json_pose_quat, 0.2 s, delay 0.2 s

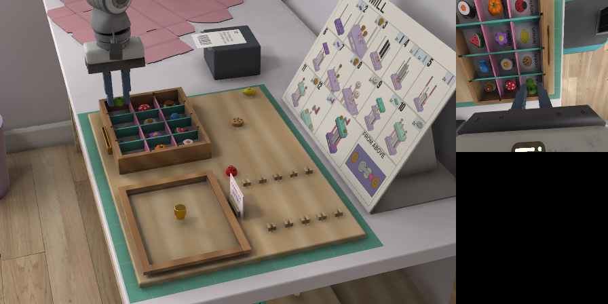R 482 214 65, -1 0 -100, -100 3 1, 21. Base. Camera 281 -1076 795, 26 79 -56, 95 -32 -1
{"arm": {"position": [0.482, 0.214, 0.065], "rotation": [0.005, 0.695, -0.719, -0.003], "gripper": 0.021}, "base": [0.000, 0.000, 0.000]}

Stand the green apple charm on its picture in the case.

{"arm": {"position": [0.482, 0.214, 0.057], "rotation": [0.006, 0.695, -0.719, -0.003], "gripper": 0.017}}
